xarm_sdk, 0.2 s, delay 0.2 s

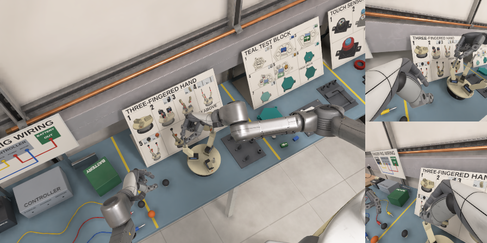R 675 107 236, -6 65 -75, 99 12 3, 0, tips 17 41 134, 17 60 135, 7 49 68, -12 46 60. L 621 298 196, -16 -62 -77, -97 25 0, 10, tips 15 -32 134, 16 -70 136, 7 -46 80, -11 -43 71. Camera 130 446 1407, 44 -27 -85, -59 -81 -5
right.set_servo_cartesian([674.8, 107.1, 236.0, 178.0, -41.0, 98.4])
right.set_gripper_position(0)
right.move_thumb(16.9, 40.7, 133.8)
right.move_index(17.5, 59.6, 135.3)
right.move_middle(7.2, 48.7, 68.1)
right.move_ring(-11.6, 46.2, 60.3)
left.set_servo_cartesian([621.3, 298.4, 196.2, -179.8, -40.0, -104.5])
left.set_gripper_position(81)
left.move_thumb(15.5, -32.0, 134.3)
left.move_index(16.5, -69.6, 135.7)
left.move_middle(6.8, -46.4, 80.0)
left.move_ring(-10.7, -43.3, 70.8)

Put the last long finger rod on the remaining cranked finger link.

right.set_servo_cartesian([674.8, 106.8, 229.7, 177.3, -41.1, 98.8])
right.move_thumb(17.6, 52.2, 129.6)
right.move_index(19.3, 48.3, 131.0)
right.move_middle(7.1, 48.7, 68.1)
right.move_ring(-11.6, 46.3, 60.3)
left.set_servo_cartesian([621.3, 298.4, 196.2, -179.8, -39.9, -104.5])
left.set_gripper_position(83)
left.move_thumb(15.6, -31.9, 134.3)
left.move_index(16.3, -69.3, 135.7)
left.move_middle(6.7, -46.5, 80.3)
left.move_ring(-10.7, -43.3, 70.9)
